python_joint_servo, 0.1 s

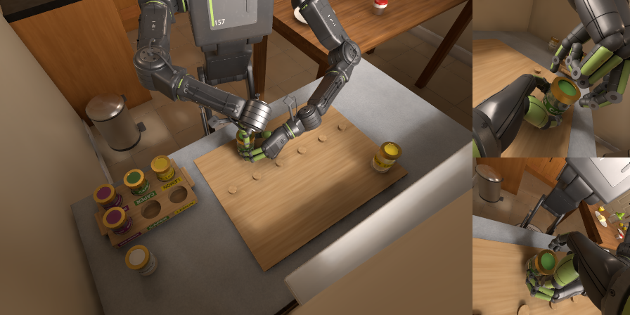R joints 86 12 -95 64 121 -102 -120, 445 -48 964, 0 0 -100, -99 11 0, 69, tips 15 5 125, 24 89 126, 7 89 126, -10 40 66, -21 39 59. L joints 42 31 -64 87 108 -35 5, 444 -40 892, -44 -75 -49, -86 51 -1, 52, tips 15 -14 124, 24 -82 126, 7 -81 125, -10 -43 56, -22 -42 51. Torso joints 462. Base. Camera 979 -170 1650, -55 9 -83, 22 97 -4
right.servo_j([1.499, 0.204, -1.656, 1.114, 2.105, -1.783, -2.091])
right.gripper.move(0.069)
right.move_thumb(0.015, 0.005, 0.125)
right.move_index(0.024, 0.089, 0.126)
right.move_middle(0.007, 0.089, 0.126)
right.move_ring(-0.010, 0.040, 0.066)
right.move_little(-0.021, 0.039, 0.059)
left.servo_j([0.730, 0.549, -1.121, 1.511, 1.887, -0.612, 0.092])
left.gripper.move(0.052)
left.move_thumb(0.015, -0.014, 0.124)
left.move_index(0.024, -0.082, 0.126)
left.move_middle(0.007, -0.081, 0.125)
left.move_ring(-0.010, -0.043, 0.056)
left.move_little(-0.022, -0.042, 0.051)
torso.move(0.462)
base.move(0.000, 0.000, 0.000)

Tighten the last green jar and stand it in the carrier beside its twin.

right.servo_j([1.481, 0.203, -1.659, 1.113, 2.090, -1.770, -2.097])
right.gripper.move(0.050)
right.move_thumb(0.015, 0.016, 0.125)
right.move_index(0.023, 0.078, 0.126)
right.move_middle(0.007, 0.077, 0.126)
right.move_little(-0.021, 0.040, 0.059)
left.servo_j([0.728, 0.550, -1.123, 1.509, 1.885, -0.612, 0.092])
left.gripper.move(0.037)
left.move_thumb(0.013, -0.029, 0.123)
left.move_index(0.023, -0.073, 0.125)
left.move_middle(0.006, -0.071, 0.123)
left.move_little(-0.021, -0.041, 0.052)
